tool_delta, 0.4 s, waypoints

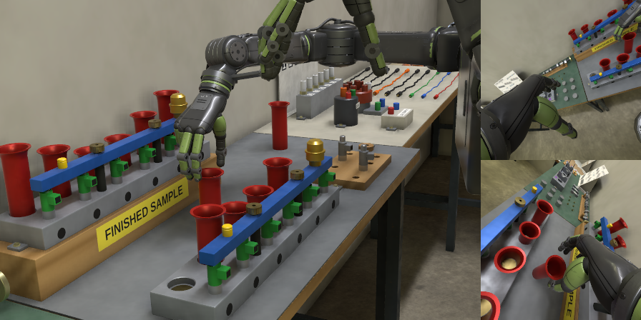R -78 381 1154, 0 100 0, -54 0 -84, 70, tips 15 4 124, 24 89 125, 6 89 125, -10 40 66, -21 39 60. L 88 124 716, 0 100 0, 97 0 -24, 96, tips 15 12 123, 21 -106 124, 4 -106 125, -13 -107 122, -28 -104 102. Base. Camera 519, -1 30 95, 100 4 0

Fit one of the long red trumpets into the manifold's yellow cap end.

R500500530500500500487t500507500i500493500m500494500r500500500l501501500 L500500500 B500500500
